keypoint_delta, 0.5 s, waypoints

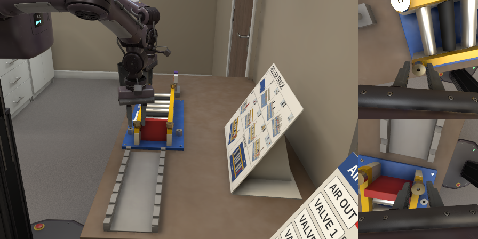R -127 493 1047, 0 100 0, -96 0 -27, 32. L -122 493 1444, 0 100 0, -32 0 -95, 32. Base. Camera 573, 1 42 91, 100 -3 0

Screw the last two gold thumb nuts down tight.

R501500499468499493529499510 L501500500509500529489500470 B500500500
